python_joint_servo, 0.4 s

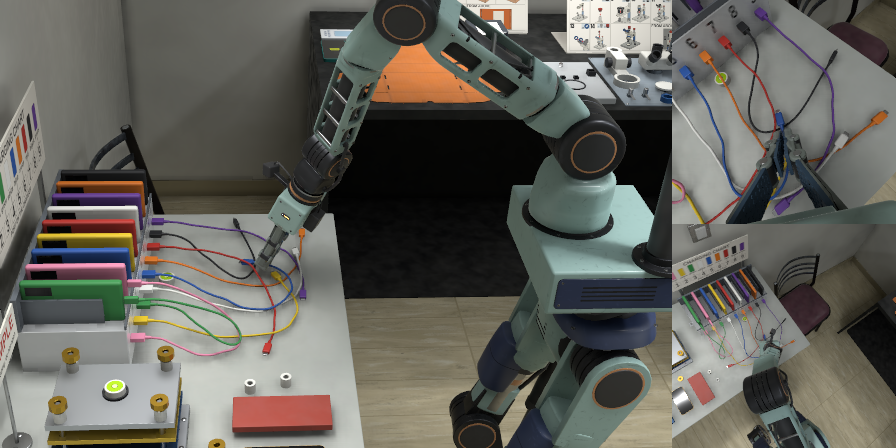R joints -1 50 -24 117 130 14 69, 531 -190 40, 38 -19 -90, -46 -89 0, 3. Torso joints 420. Base. Camera 532 1285 1041, -8 -84 -53, -100 7 4
arm.servo_j([-0.024, 0.864, -0.413, 2.042, 2.262, 0.247, 1.199])
arm.gripper.move(0.003)
torso.move(0.420)
base.move(0.000, 0.000, 0.000)

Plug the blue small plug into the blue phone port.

arm.servo_j([-0.055, 0.873, -0.409, 2.013, 2.411, 0.106, 1.344])
arm.gripper.move(0.000)
